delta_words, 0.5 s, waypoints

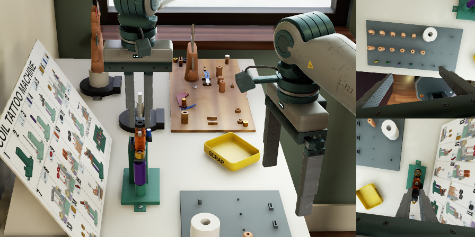R -69 607 1034, 0 100 0, -100 0 -2, 19. L 188 590 803, 0 100 0, -26 0 97, 128. Base. Camera 767, 1 50 86, 100 -1 0

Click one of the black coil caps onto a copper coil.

R down 9 tipaway 0 close 19 L right 0 B500500500
